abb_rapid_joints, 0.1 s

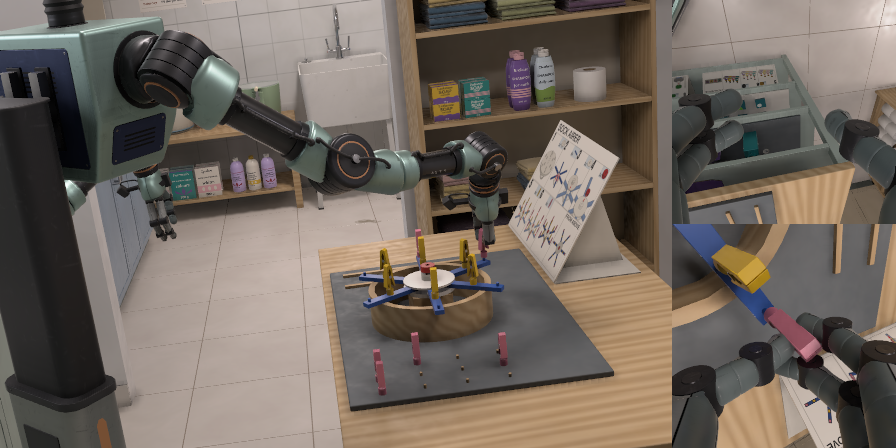R joints 40 25 43 43 -70 -62, 665 -422 143, 39 27 -88, 69 56 47, 0, tips 0 -2 141, 12 16 149, -12 -4 141. L joints -7 14 123 14 -101 -137, 419 278 174, 25 0 -97, 79 58 20, 54, tips 0 36 145, 12 -35 147, -12 -35 146. Torso joints 937. Base. Camera -915 -1379 789, 72 62 -30, 62 -78 -12
T_ROB_R: MoveAbsJ [39.7,25.5,42.9,43.0,-69.5,-62.1], vmax, fine, tool0;
T_ROB_R: g_MoveTo 0.0;
T_ROB_R: Set_thumb [0.0,-2.0,140.8];
T_ROB_R: Set_index [11.5,15.8,149.2];
T_ROB_R: Set_middle [-11.5,-3.6,141.1];
T_ROB_L: MoveAbsJ [-6.9,14.0,123.1,13.6,-100.8,-137.0], vmax, fine, tool0;
T_ROB_L: g_MoveTo 54.4;
T_ROB_L: Set_thumb [0.0,36.2,145.0];
T_ROB_L: Set_index [11.5,-35.2,146.5];
T_ROB_L: Set_middle [-11.5,-35.4,146.3];
Set_torso [936.7];
Set_base [0.0,0.0,0.0];

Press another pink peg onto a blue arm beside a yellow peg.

T_ROB_R: MoveAbsJ [38.8,25.8,45.3,43.1,-70.6,-60.9], vmax, fine, tool0;
T_ROB_R: Set_thumb [0.0,18.0,127.5];
T_ROB_R: Set_index [11.5,-18.1,132.3];
T_ROB_R: Set_middle [-11.5,-15.0,133.2];
T_ROB_L: MoveAbsJ [-7.2,14.3,123.4,13.8,-100.7,-136.8], vmax, fine, tool0;
T_ROB_L: g_MoveTo 54.8;
T_ROB_L: Set_thumb [0.0,36.0,145.1];
T_ROB_L: Set_index [11.5,-35.6,146.2];
T_ROB_L: Set_middle [-11.5,-35.8,145.9];
Set_base [0.1,-0.1,0.0];
